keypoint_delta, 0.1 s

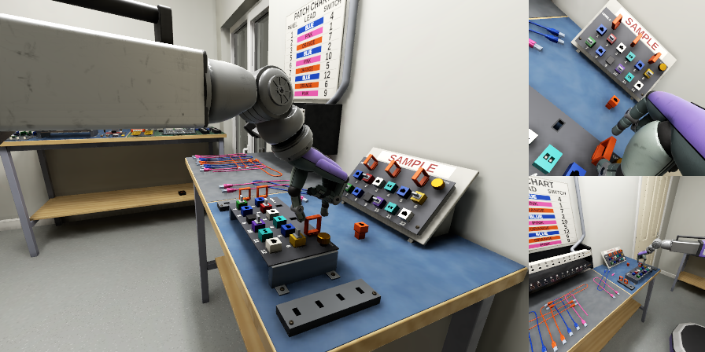R 94 196 417, 0 100 -1, 92 0 40, 16, tips 16 22 122, 18 73 123, 7 32 70, -7 29 65, -17 31 57. Base. Camera 285, 0 29 96, 100 -2 0

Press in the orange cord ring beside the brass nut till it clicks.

R500490499495500501504500503t499498500i498501500m500502509r499501507l500499505 B500500500
